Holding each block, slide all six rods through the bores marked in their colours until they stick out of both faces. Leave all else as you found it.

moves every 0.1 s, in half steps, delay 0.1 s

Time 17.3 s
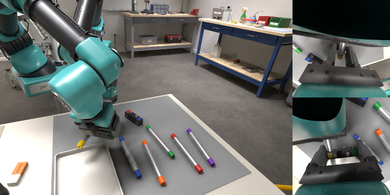C529 R471587352510589545598500479080 L466586364496598480402500521028

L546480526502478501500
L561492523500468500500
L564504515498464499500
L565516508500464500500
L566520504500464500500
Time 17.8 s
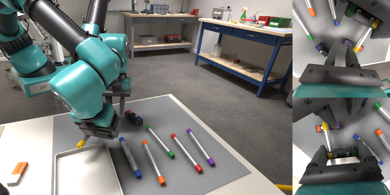C529 R471587352510589544598500479080 L480584370501598480400500496028

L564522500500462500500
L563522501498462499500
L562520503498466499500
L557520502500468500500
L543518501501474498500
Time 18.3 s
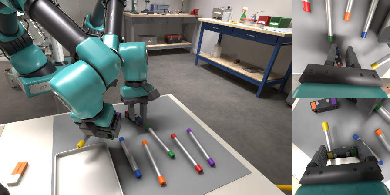C529 R471587352510589544598500479080 L498590370507598481407500462028

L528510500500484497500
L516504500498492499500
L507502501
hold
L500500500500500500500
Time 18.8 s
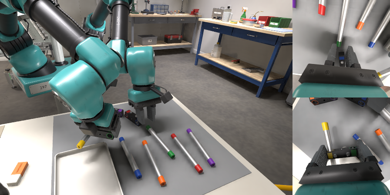C529 R471587352510589544598500479080 L503592370510598482412500452028

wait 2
L510500490
L522506482
L521526483
L513542487
L507540495
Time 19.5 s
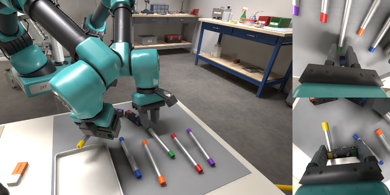C529 R471587352510589544598500479080 L507594368510598482412500452028

L504524498
L501512498
hold
hold
L500502500500500500472
hold
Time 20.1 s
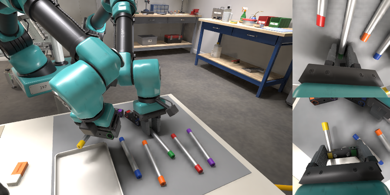C529 R471587352510589544598500479080 L507600367510598482412500452027

hold
hold
L500502500
hold
L500494500
L500482500
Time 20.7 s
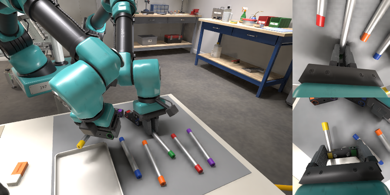C529 R471587352510589544598500479080 L507600367510598482412500452014

L496458505500504500500
L488434511500512500500
L479430519500520500500
L471448530500528500500
L467468535500532500500
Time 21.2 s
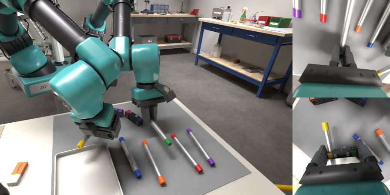C529 R471587352510589544598500479080 L505587369508598481408500460014

L466482537500532500500
L465490538502534501500
L463494537502534501500
L464496535500534500500
L464498533500534500500
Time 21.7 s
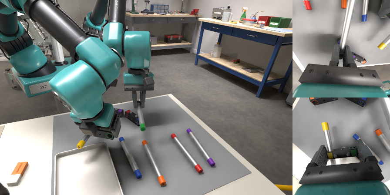C529 R471587352510589544598500479080 L495582379502598479400500491014

L466498527502532501500
L468498518502528501500
L475498506500520500500
L485498493500512500500
L492498488
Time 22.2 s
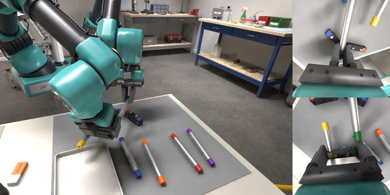C529 R471587352510589544598500479080 L486582385496598480402500518014

hold
L498500499
hold
hold
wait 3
L502512497497502500500
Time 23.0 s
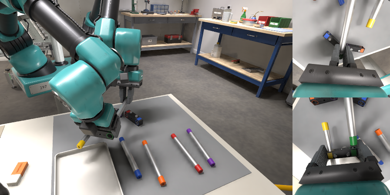C529 R471587352510589544598500479080 L485582384496598480402500520014

L502524494497504500500
L501528493497504500500
L498522493
L498514493
L499506492
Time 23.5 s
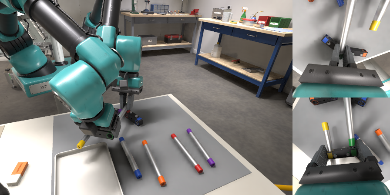C529 R471587352510589544598500479080 L485587382495598478403500523014

L499502492
L499500492
L497500488
L497500488
hold
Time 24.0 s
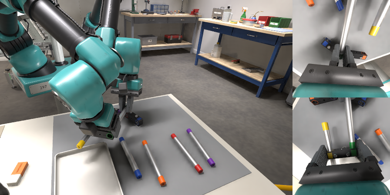C529 R471587352510589544598500479080 L485588379495598478402500522014

hold
L498498499
hold
L500500497
L499500492
L497500485
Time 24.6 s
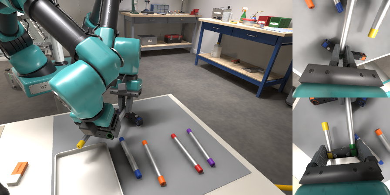C529 R471587352510589544598500479080 L485588379495598479403500522014

L495500481
L493500479
L496500486
hold
hold
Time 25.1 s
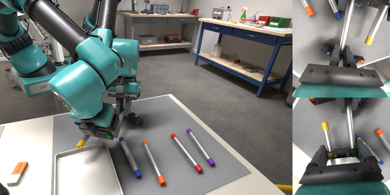C529 R471587352510589544598500479080 L484588374495598478403500522014

hold
L497498488
L494498472
L488500454
L486500443500500500500
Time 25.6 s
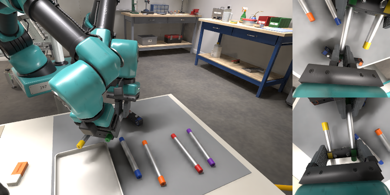C529 R471587352510589544598500479080 L483588370495598479403500522014

L487498449
L492500465
L495500483
L498500493
L498500499500500500500
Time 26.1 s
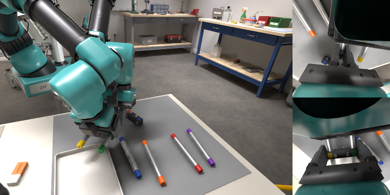C529 R471587352510589544598500479080 L481587361495598479402500522014

hold
hold
L500500500500500500517
hold
hold
hold
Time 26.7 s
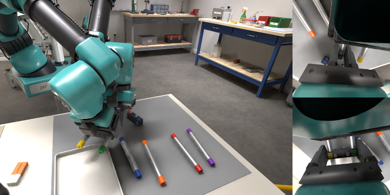C529 R471587352510589544598499479080 L481588361495598479402500522023

L500498503
L504488511
L515476520
L544468532500498500500
R502500501 L572468542502494501500
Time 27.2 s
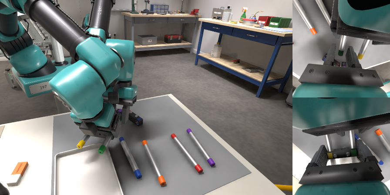C529 R471587352510589544598500479080 L482585363495598479402500522031

R510500510500504500500 L592476542502492501500
R521498522500512500500 L600488538500492500500
R539498541500522500500 L605494535500490500500
R554498558500530500500 L608498532500490500500
R561498569500534500500 L606500531501490498500
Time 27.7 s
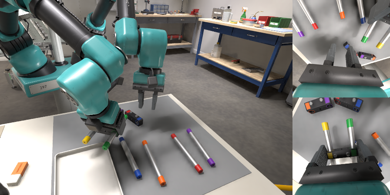C529 R476587357514589543595500470080 L506579374496598479401500515031

R565496569500534500500 L604500529501490498500
R565498569500536500500 L604500529500490500500
R565498572500538500500 L606502531500492500500
R564498571501536498500 L597500526500492500500
R565498569501534498500 L585500524500492500500
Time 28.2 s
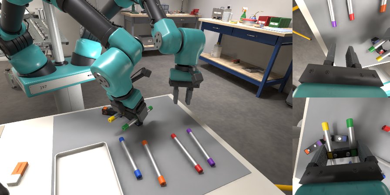C529 R493587376527589536580500440080 L536579382498598479400500506031

R565498569500536500500 L563500517500494497500
R564498571500536500500 L540500511500496497500
R562498570500536500500 L516500505
R564498571500538500500
R563496568498536499500
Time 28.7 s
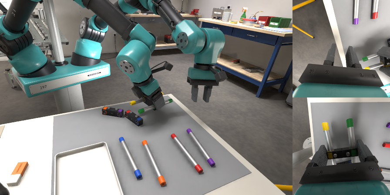C529 R511587396538589525555500416080 L551580386500598479400500501031

R562500567498536499500
R555514562501532498500
R546530552501526498500
R529544531500518500500
R511546512
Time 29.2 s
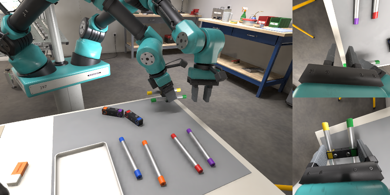C529 R527590413544589512527500404080 L551579386500598479400500501031

R503536500
R500524500
R498510499
hold
hold
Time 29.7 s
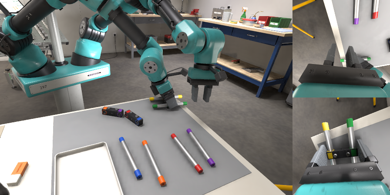C529 R529598415545589511523500403080 L551579386500598479400500501031

hold
R500502500500500500514
hold
hold
hold
R500496500
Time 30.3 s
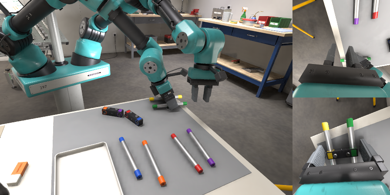C529 R528599414545589511524500403094 L551579386500598479400500501031

R500488500
R500474500
R500458500
R481454492500504503500
R448464482499510507500
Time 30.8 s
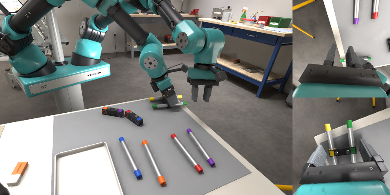C529 R528593414545589511524500403094 L551579386500598479400500501031

R422476473497516510500
R404490470497520513500
R398500468498520516500
R398504468499520517500
R396506466500520516500
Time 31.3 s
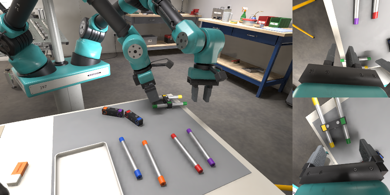C529 R507588407536593503509500400094 L551579386500598479400500501031

R395506468500520516500
R396508466500520516500
R396508466500520516500
R400506469502520514500
R409504473502518514500
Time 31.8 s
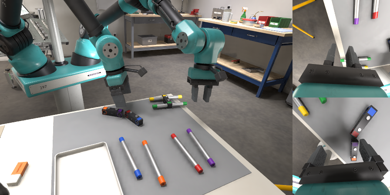C529 R478589398522597498490500401094 L551579386500598479400500501031

R431504478501514511500
R456504488501508508500
R478502493
R490502497502502501500
hold
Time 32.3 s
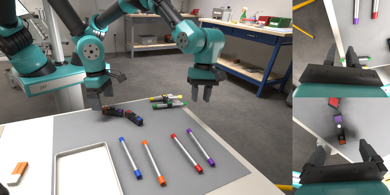C529 R462590393514599497479500402094 L551579386500598479400500501031

hold
R514508496499500502460
R527518491499500502460
R534532489500500500461
R534540489
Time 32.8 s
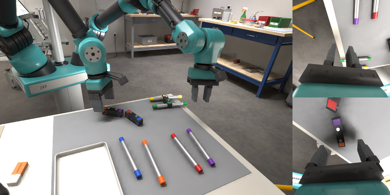C529 R464592392513599497478500402079 L551579386500598479400500501031

R525536491
R512522497
R506510499
hold
hold
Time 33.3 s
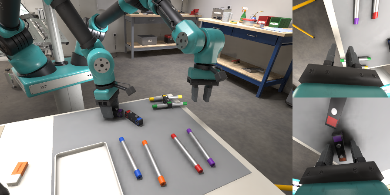C529 R470600391513599497478500402049 L551579386500598479400500501031

R500500500500500500460
R500500500500500500460
R500500500500500500460
R500500500500500500463
hold
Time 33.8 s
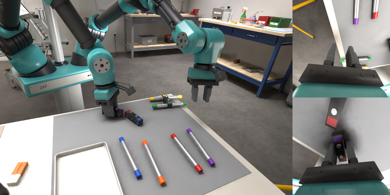C529 R470600391513599497478500402023 L551579386500598479400500501031

hold
R500498497
R498490493
R497480485
R488482460
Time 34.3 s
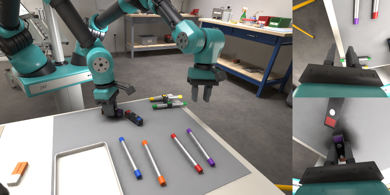C529 R470598390514599497478500402020 L551579386500598479400500501031

R481492437
R483502435
R487510446
R492514468
R497514488
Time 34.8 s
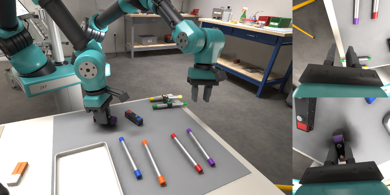C529 R466598375514599497478500402020 L551579386500598479400500501031

R500510497
hold
hold
R499500502500500500540
R500500500500500500540
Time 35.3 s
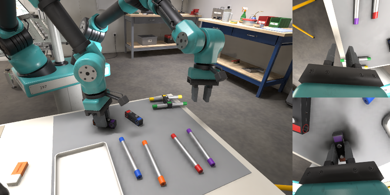C529 R466600374513599497478500402020 L551579386500598479400500501031

R500500500500500500540
R500500500500500500540
R500500500500500500540
R500500500500500500540
R500500500500500500535
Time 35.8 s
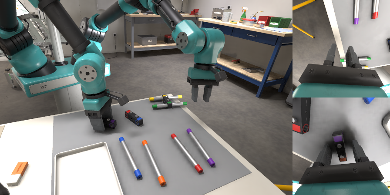C529 R465600374513599497478500402064 L551579386500598479400500501031

hold
hold
hold
hold
hold
R500496500
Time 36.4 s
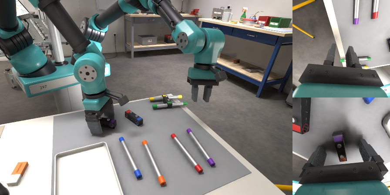C529 R465600374513599497478500402094 L551579386500598479400500501031

R500488500
R500474500
R502458501500498500500
R509456502498490496500
R517466501499478492500
